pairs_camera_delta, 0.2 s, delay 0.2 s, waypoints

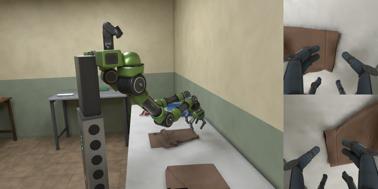R 437 261 1643, -3 94 33, -100 -2 -3, 52, tips 0 -35 146, 12 34 147, -12 33 147. L 429 234 1768, -3 100 9, 100 2 3, 53, tips 0 36 146, 12 -34 147, -12 -34 147. Base. Camera 709, -4 -98 -21

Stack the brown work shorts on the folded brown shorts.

R: position x=+1 y=+14 z=+3 rotation rx=+0.0 ry=+0.3 rz=+0.4 grip=+1 thumb thumb_x=+0 thumb_y=+0 thumb_z=+0 index index_x=+0 index_y=+0 index_z=+0 middle middle_x=+0 middle_y=+0 middle_z=+0 | L: position x=+1 y=+16 z=+3 rotation rx=+0.1 ry=+0.1 rz=+0.0 grip=+1 thumb thumb_x=+0 thumb_y=-1 thumb_z=+0 index index_x=+0 index_y=+0 index_z=+0 middle middle_x=+0 middle_y=+0 middle_z=+0 | base forward=+0 left=+0 turn_left=+0.0
